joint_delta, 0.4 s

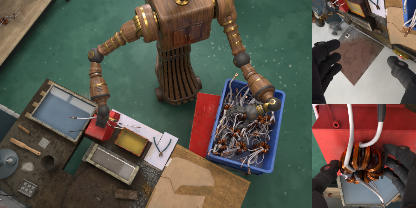R joints -10 65 86 52 -86 33, 369 -661 131, -15 -22 -96, 83 -56 0, 72, tips 0 -49 145, 23 40 147, 0 40 146, -23 40 147. L joints 51 6 56 -109 102 52, 695 90 366, -3 -90 -43, 79 24 -57, 78, tips 0 49 145, 23 -47 147, 0 -47 146, -23 -47 147. Torso joints 804. Camera 1034 -360 1891, -35 4 -94, 29 95 -7

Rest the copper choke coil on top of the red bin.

R504492497490498497485t500518499i500489499m500489499r500490499 L499501501501500500501t500500500i500499500m500500500r500499500
